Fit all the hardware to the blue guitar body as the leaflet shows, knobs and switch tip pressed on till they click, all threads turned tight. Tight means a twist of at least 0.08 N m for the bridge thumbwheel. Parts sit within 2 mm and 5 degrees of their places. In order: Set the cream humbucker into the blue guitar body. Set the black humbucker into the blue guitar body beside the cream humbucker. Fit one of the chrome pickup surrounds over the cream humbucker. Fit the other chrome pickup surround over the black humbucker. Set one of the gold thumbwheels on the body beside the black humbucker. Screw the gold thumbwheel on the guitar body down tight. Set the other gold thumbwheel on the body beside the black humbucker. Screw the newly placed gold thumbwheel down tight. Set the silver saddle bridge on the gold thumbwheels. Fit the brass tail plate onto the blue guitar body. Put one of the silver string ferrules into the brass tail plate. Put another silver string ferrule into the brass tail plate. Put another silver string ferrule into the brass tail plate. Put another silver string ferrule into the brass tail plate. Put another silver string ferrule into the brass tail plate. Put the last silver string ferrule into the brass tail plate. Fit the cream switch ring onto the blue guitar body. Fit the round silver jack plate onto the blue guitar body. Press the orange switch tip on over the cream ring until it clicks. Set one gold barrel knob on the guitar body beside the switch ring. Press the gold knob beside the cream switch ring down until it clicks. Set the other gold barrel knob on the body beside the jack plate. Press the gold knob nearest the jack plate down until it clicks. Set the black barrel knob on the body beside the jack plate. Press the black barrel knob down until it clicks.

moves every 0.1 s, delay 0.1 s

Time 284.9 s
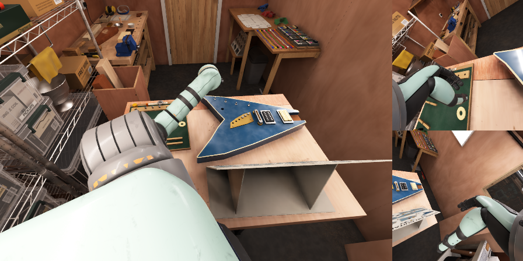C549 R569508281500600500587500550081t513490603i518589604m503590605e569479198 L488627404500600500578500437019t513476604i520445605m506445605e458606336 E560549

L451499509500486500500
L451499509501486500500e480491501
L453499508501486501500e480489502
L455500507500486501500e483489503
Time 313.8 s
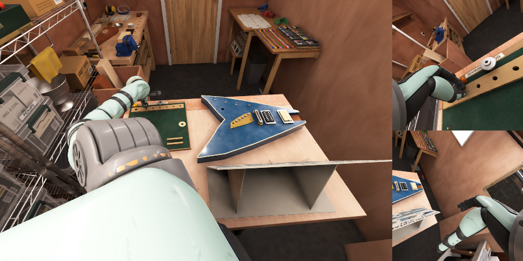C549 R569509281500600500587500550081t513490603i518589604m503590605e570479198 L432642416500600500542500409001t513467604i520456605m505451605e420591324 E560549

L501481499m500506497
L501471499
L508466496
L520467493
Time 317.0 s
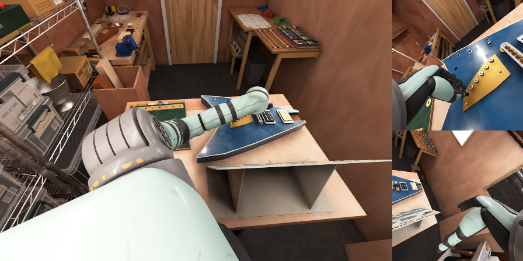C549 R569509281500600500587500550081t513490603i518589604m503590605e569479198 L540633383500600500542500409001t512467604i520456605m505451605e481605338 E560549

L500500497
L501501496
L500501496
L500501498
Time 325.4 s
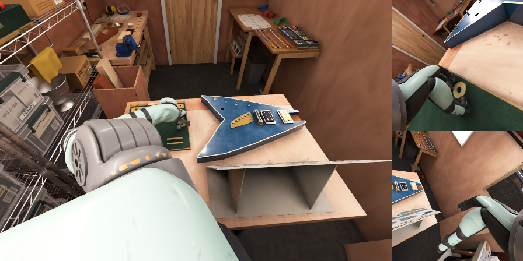C549 R569508281500600500587500550081t513490603i518589604m503590605e570479198 L481650390500600500474500403021t514484590i514438591m505463563e419593319 E560549

Li500505500
Lt500498500i501505500
Li501505500
Lt500498500i500501500
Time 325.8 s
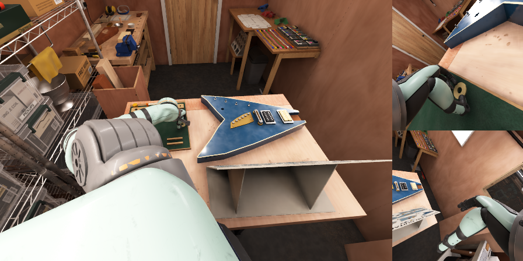C549 R569508281500600500587500550081t513490603i518589604m503590605e570479198 L481650390500600500474500403017t514482591i514443592m505463563e419593319 E560549

Li500502499m500500499
Lt500497499i500503498m500500497
hold
Li501504499m500500497
Lt500497498i501505498m500500497
L500498499
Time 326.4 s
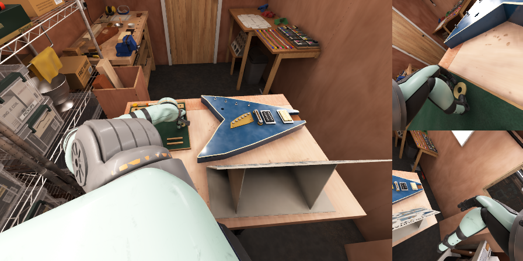C549 R569508281500600500587500550081t513490603i518589604m503590605e570479198 L480650390500600500474500403016t514481591i514442591m505463559e419593319 E560549

L500496499
L501493499t500497499m500500497
L501490499
L500483499
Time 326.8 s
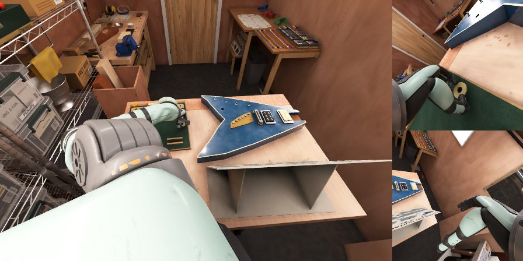C549 R569508281500600500587500550081t513490603i518589604m503590605e570479198 L481648389500600500474500403016t514481591i514442591m505463556e418592319 E560549

L500473499m500500498
L502467499
L504464500
L513467504m500499499
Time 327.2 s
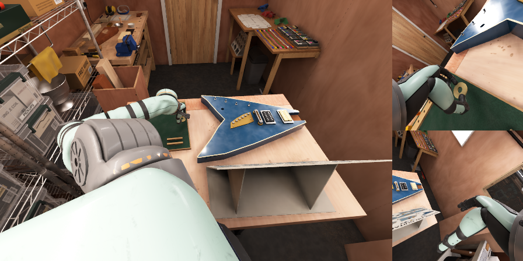C549 R569508281500600500587500550081t513490603i518589604m503590605e570479198 L481637390500600500474500403016t514481591i514442591m505463554e416586322 E560549

L528475508
L540484511
L547492514
L549496514
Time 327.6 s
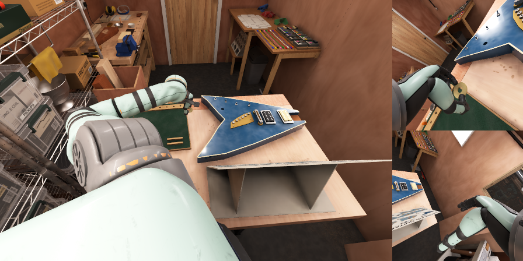C549 R569508281500600500587500550081t513490603i518589604m503590605e570479198 L494628394500600500474500403017t514481591i514442591m505462553e427585335 E560549

L549497513
L549497513
L549497513
L548497513
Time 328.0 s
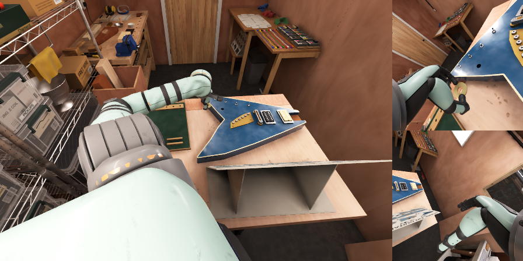C549 R569509281500600500587500550081t513490603i518589604m503590605e569479198 L515627400500600500474499403017t514481591i514442591m505462553e446588345 E560549

L548498513
L548499513
L549500513
L548500512
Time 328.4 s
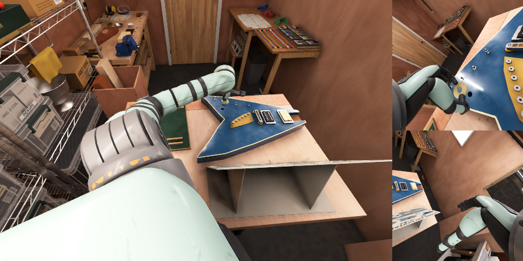C549 R569509281500600500587500550081t513490603i518589604m503590605e569479198 L537627407500600499474499403017t514481591i514442591m505462553e468591350 E560549

L546500512
L542501510
L537502509
L529505507
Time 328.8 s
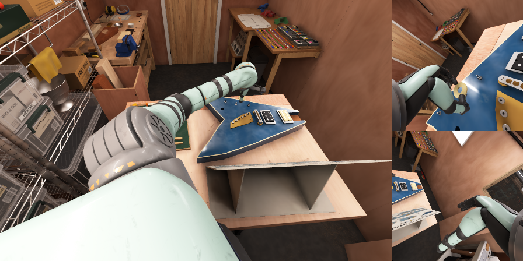C549 R569509281500600500587500550081t513490603i518589604m503590605e569479198 L556628413500600499474499403017t514481591i514442591m505462553e489588350 E560549

L520510504
L512512501
L505511499
L500507499
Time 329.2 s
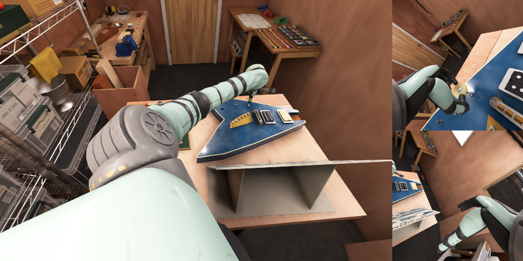C549 R568509281500600500587500550081t513490603i518589604m503590605e569479198 L564633415500600499474499403017t514481591i514442591m505462553e498586348 E560549

hold
hold
L500498498
hold
L500499498
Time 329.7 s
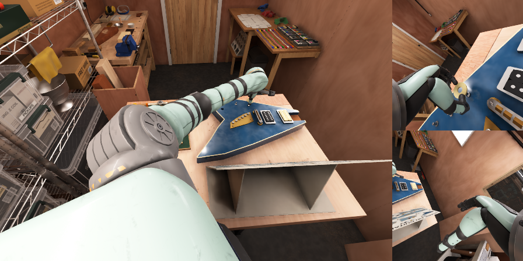C549 R569509281500600500587500550081t513490603i518589604m503590605e569479198 L564634415500600500474500403017t514481591i514442591m505462553e498586348 E560549

L499500497501500501500
L499501496502500502500
L499501496503501502500
L499501497
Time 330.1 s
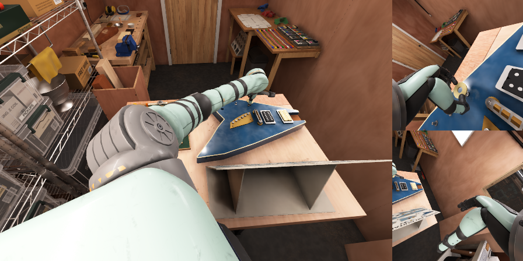C549 R568509281500600500587500550081t513490603i518589604m503590605e569479198 L564635415498600502474501403017t514481591i514442591m505462553e498587348 E560549

L499500498501500501500
L499500498
L499500498
L499500499
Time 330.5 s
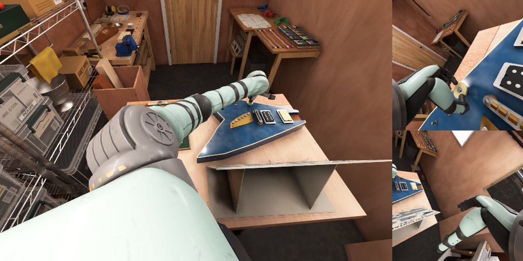C549 R568509281500600500587500550081t513490603i518589604m503590605e569479198 L564636415497600503473502404017t514481591i514442591m505462553e498588347 E560549

L500500499
L500500498
L499501498
L499502498
